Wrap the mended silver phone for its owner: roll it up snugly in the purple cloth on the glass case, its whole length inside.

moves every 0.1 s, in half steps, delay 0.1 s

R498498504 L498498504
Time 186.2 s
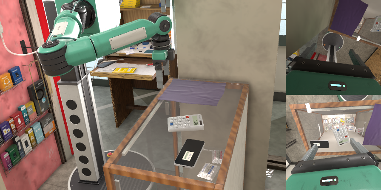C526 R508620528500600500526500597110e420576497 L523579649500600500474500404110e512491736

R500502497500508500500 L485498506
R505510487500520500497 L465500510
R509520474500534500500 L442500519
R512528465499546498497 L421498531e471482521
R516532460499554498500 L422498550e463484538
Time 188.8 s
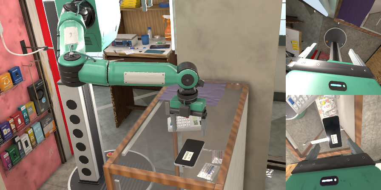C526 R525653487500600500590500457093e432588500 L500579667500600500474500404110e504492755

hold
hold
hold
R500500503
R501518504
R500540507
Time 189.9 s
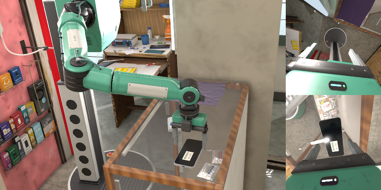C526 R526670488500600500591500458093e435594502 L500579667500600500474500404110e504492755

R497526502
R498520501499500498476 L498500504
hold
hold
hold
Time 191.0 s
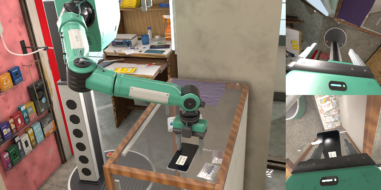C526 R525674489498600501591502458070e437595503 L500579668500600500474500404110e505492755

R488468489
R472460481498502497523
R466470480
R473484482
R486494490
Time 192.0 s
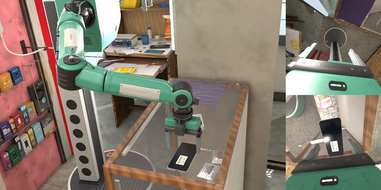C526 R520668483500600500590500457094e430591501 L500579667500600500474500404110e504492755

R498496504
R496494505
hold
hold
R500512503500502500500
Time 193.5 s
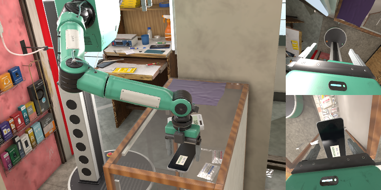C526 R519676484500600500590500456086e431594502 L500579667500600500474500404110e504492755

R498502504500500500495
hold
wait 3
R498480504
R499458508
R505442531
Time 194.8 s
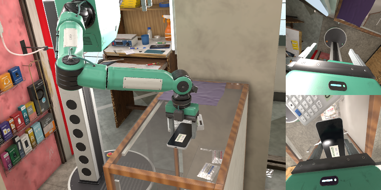C526 R522665504500600500590499456073e429591501 L500579667500600500474500404110e504492755

R511496607
R511496607
R511496607e544516513
R511496607
R513496606500498500500
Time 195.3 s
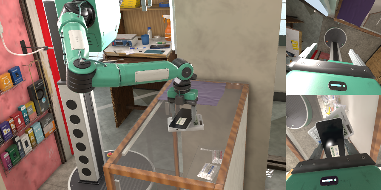C526 R526665533500600500590500456073e437595503 L500579667500600500474500404110e504492755

R511498607
R511496607
R511496607
R513496606
R513496606
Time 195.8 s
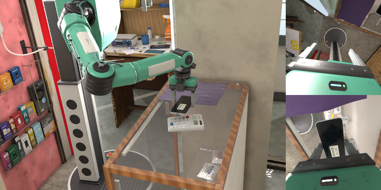C526 R530665562500600500590500457073e450602509 L500579667500600500474500404110e504492755

R511496607
R511496607
R513496606
R513496606
R511498607
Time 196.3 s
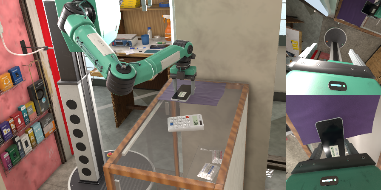C526 R533664591500600500590500457073e468610522 L500579667500600500474500404110e504492755

R510498605
R511500600
R509506589502498499500
R504518558
R502528523500500500500
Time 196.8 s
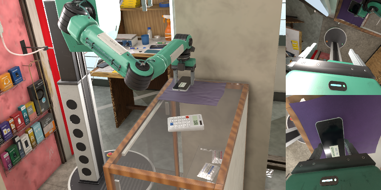C526 R537666618500600500591500458073e483616539 L500579668500600500473500404110e504492755

R498520504
hold
hold
hold
hold
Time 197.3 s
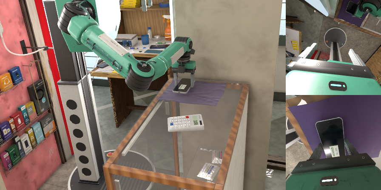C526 R537670619500600500591500458073e484618542 L500579668500600500473500404110e504492755

hold
R499498498
hold
R499498498
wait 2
R499512498
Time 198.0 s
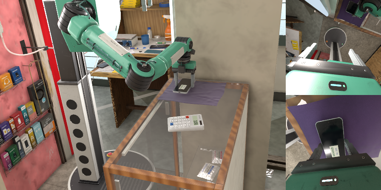C526 R537670619500600500591500458073e484618542 L500579668500600500474500404110e504492755

R500526497
R499526498
R498518501500500500513
R498510501
hold
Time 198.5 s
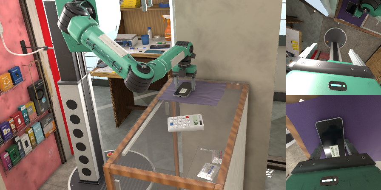C526 R538675618500600500591500458083e483619543 L500579668500600500474500404110e504492755

hold
R497500500
hold
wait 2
R497478500500500500497
R492456496500500500490
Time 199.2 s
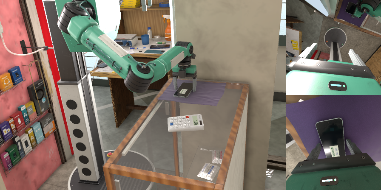C526 R538675618500600500591500458086e483620543 L500579668500600500474500404110e504492755

R467448484500500500487
R435456470500500500475
R414472458
R403486453500500500483
R403492453
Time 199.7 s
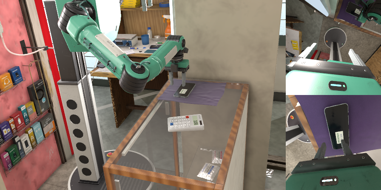C526 R526665613501600500591499458051e477616533 L500579668500600499473500404110e504492755

R410494455500500503492
R430496466
R452498477
R476498490500500500500
hold
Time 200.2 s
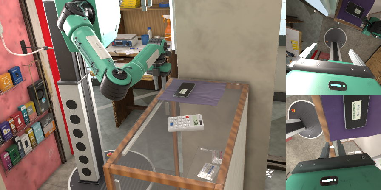C526 R505664602500600500591500458026e461614520 L500579667500600500474500404110e504492755

hold
hold
R497498500
R498502501
R500520507500508500500
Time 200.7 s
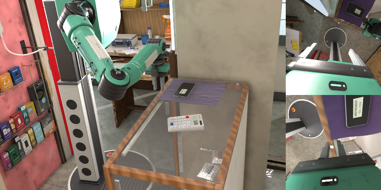C526 R504664602500600500591500458026e460614520 L500579668500600500474500404110e504492755

R503538515500516500500
R502546513500514500500
R501542509500508500500
R501534504
R498522501499500498492
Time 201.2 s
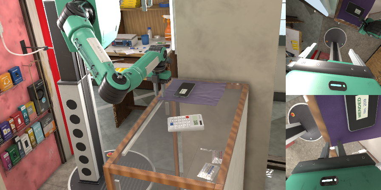C526 R505674604499600500586500449026e460619523 L500579668500600500473500404110e504492755

R502510499
R503506498500500500491
R505506497
R505506494501500502495
R507506493501500502495
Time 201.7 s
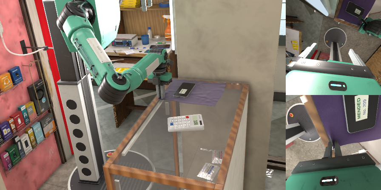C526 R507676604500600500586499449002e460620523 L500579668500600500474500404110e505492755

R505506494
hold
hold
hold
hold
R505484497500498500500
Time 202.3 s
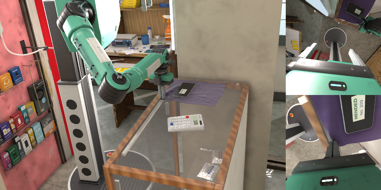C526 R508676603500600500586500449002e460619523 L500579668500600500474500404110e505492755

R516464491500496500500
R537456484500494500500
R557462477500492500500
R564488472500492500500
R561516472500494500500
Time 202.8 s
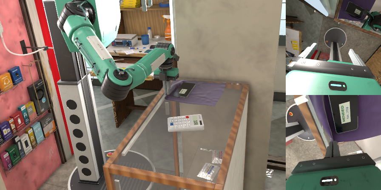C526 R516668599500600500588500453002e464614522 L500579667500600500474500404110e504492755

R543530482500494500500
R521530492499494498500
R506518498
R499506498
R497500500
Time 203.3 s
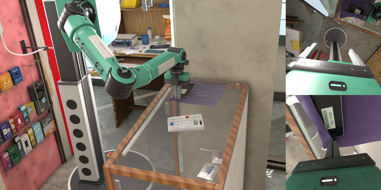C526 R526674595500600500591500458002e466615524 L500579668500600500474500404110e504492755

hold
hold
R498498501500500500512
hold
hold
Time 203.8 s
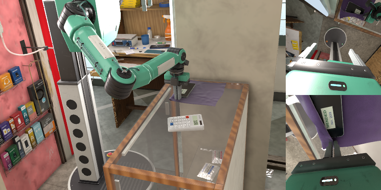C526 R526674595500600500591500458014e466615524 L500579668500600500474500404110e504492755

hold
R502498499
R517498493
R531498485
R542496480
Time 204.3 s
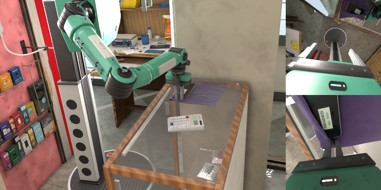C526 R529674593500600500591500458014e467614524 L500579668500600500474500404110e504492755

R547486479504498499511
R533456491510490498500
R511432509517482496500
R492444547523478494500
R483472583525476494500
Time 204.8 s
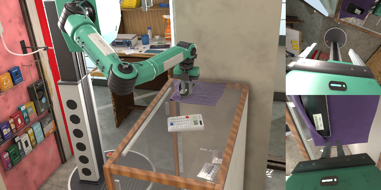C526 R537664592502600509594502467025e469610523 L500579667500600500474500404110e504492755

R479492603524476496500
R479500605524478496500
R477504604524480496500
R476502602524480496500
R477502599521478495500
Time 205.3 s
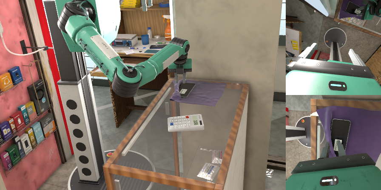C526 R532663620502595532599502488025e472616529 L500579668500600500474500404110e504492755

R479502588519480496500
R484500568515486497500
R489500544510492498500
R494498523506496498500
hold
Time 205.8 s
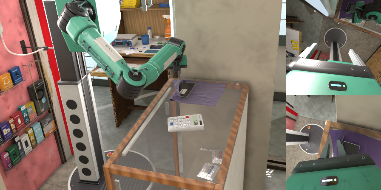C526 R528664639499589545600500502025e475623537 L500579668500600500473500404110e504492755

R497498500
hold
R497502502
R497512520503494500500
R496524537507490500500
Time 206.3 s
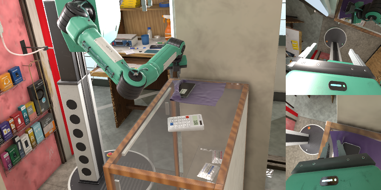C526 R527664640499589545600500503025e475623538 L500579668500600500474500404110e504492755

R497534548510488500500
R494540548508488501500
R495534531506492501500
R497528510503496500492
R503516500
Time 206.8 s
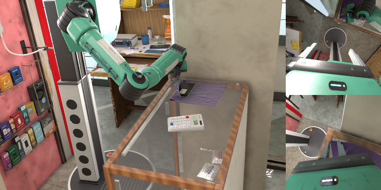C526 R527673650493586551599501513025e477629545 L500579668500600500474500404110e504492755

R506504498499500498488
R506504498
R507504500498502501495
R507504500
R507504500
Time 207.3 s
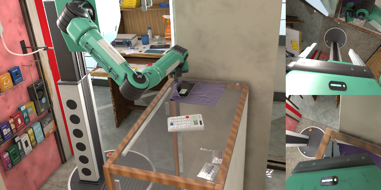C526 R529674650493586551599500512002e477629547 L500579668500600500474500404110e504492755

hold
hold
hold
R508490494502510499500
R522474489502524499500
R541460481499538498500
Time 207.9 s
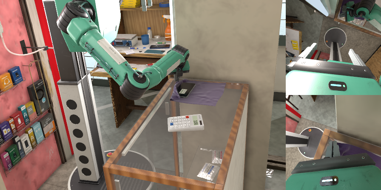C526 R531674650495585552600500509002e477629546 L500579668500600500473500404110e504492755

R556462475496546501500
R560488475496548501500
R554516477496546501500
R539528482496538501500
R522526489497526500500
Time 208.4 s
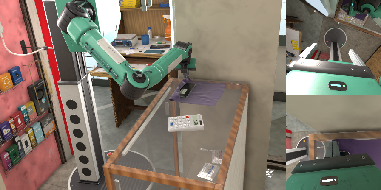C526 R545669644515587547595500469002e478628546 L500579668500600500474500404110e504492755

R508514497499512498500
R502502499499504498500
hold
R497498500500500500500
R497498500500500500512
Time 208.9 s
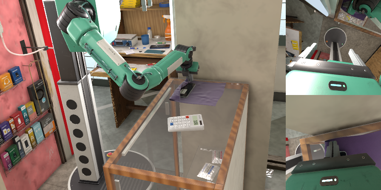C526 R548673642521588544591500458002e477630547 L500579668500600500474500404110e504492755

hold
hold
hold
R502500499
R517500493
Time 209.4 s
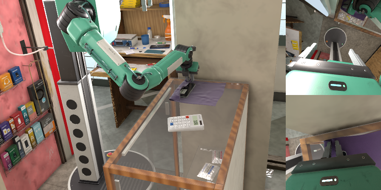C526 R548673642521588544591500458014e477630547 L500579668500600500474500404110e504492755

R533496484
R544492479
R546482478500500500512
R531454478498500501500
R515430472496500501500
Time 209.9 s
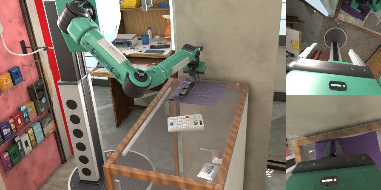C526 R558672638520588544591500458018e480627548 L500579668500600500474500404110e504492755

R507446444487500506500
R506478411480500509500
R507496395478500511500
R507502392478500511500
R506504393478500511500
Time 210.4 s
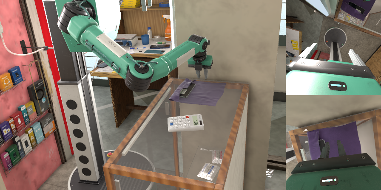C526 R561662620515594532591500458026e483617540 L500579668500600500473500404110e504492755

R507502395478500511500
R507502395478500511500
R507502395477500509500
R506502398479500508500
R505502406481500508500
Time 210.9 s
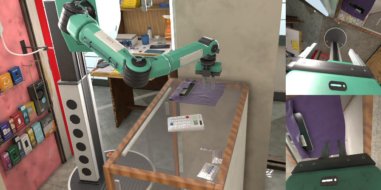C526 R564663591505599512591500458026e482608533 L500579668500600500474500404110e504492755

R504500429486500508500
R502500454489500505500
R499498478
hold
hold
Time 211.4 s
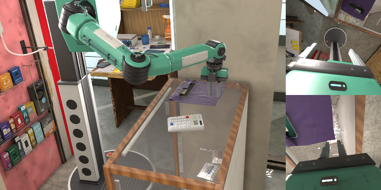C526 R565663573500600500591500458026e482604530 L500579667500600500474500404110e504492755

R498498501
hold
R489498508500500500497
R473498524
R453498541500500500496
R434496556
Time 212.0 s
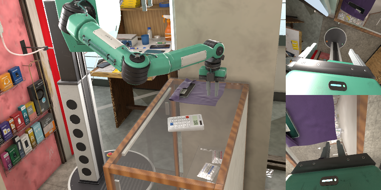C526 R562663576500600500591500458023e481604529 L500579667500600500473500404110e504492755

R423496564500500500494e479522495
R419498569
R417498570500500500496
R417498570
R418496572
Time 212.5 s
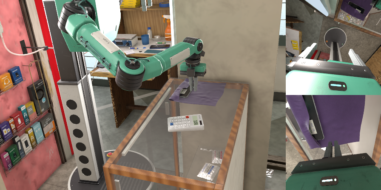C526 R542663593500600500591500458008e475609527 L500579668500600500474500404110e504492755

R418496572
R427506563500500500492
R446522548
R472532527
R497540507
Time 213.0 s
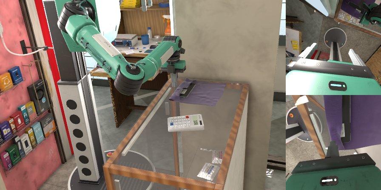C526 R523665610501600500591499458000e474615531 L500579668500600500474500404110e504492755

R519534492
R533518484
R539506480
R542500480
R542498480
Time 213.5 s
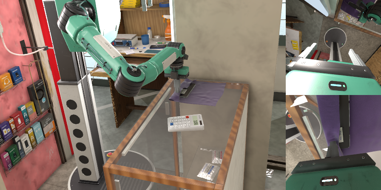C526 R529672608500600500591500458000e475617532 L500579668500600500474500404110e505492755

R542496480500500500500
R538492481
R535482483
R537466476500500500510
R541452464500500500507
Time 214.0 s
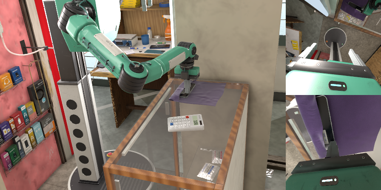C526 R540671603500600500591500458000e478614533 L500579668500600500473500404110e504492755

R547458445500500500512
R553478426
R557494418499500498518
R556500417
R547500431500500500522
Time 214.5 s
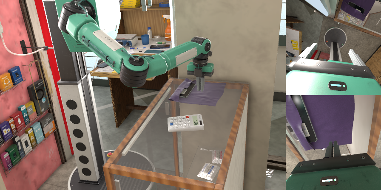C526 R554663587500600500591500458004e480607530 L500579668500600500473500404110e504492755

R534498451
R519498472
R506498488
hold
hold
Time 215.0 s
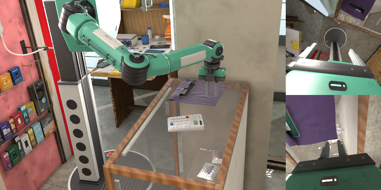C526 R563663574499600500591501458026e481604529 L500579668500600500474500404110e504492755

hold
hold
R502512506500498500500
R508526511
R509536513499496498500
R508538511
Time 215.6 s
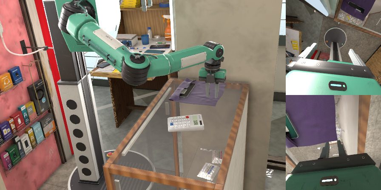C526 R564666575499600500591501459026e482605531 L500579667500600500474500404110e504492755

R503534508500498500500
R498524501
R497518500
R498514501502500499491
R495508503
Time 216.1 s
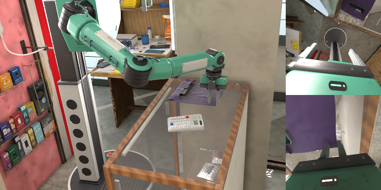C526 R565675577500600499592500460026e483609534 L500579668500600500474500404110e504492755

R490506502500500500490
R488506504498500501491
R488506504498500501494
R488506504
R487506502
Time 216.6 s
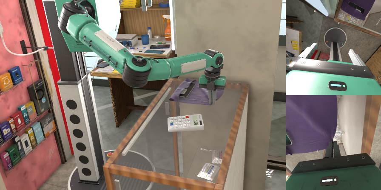C526 R564675578500600500592500460004e482609533 L500579668500600500474500404110e504492755

hold
R493506500
hold
hold
R490486502
R482464505
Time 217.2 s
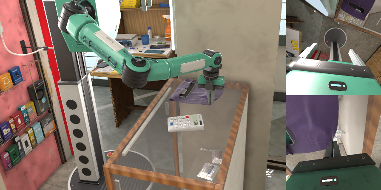C526 R563675578500600500592500460004e481609533 L500579668500600500474500404110e504492755

R475440510500500500495
R465430517
R453432523500502500500
R443444527
R435458529
